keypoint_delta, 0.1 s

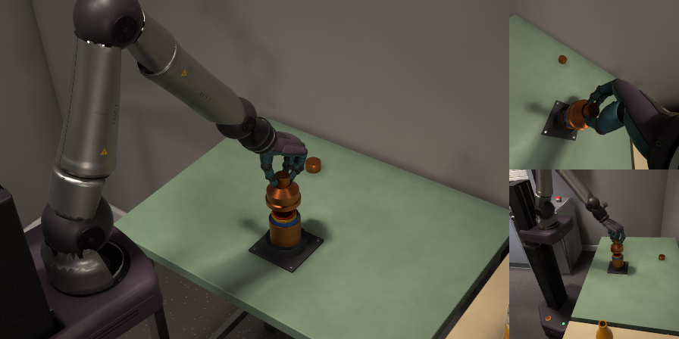R -12 987 1254, 0 100 0, 76 0 65, 23, tips 16 27 124, 26 64 125, 7 66 125, -10 43 56, -22 42 51. Base. Camera 1183, -4 61 79, 100 7 0

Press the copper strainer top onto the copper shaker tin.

R500500500511500509488500489t507542480i495479492m498479490r500500500l500500500 B500500500
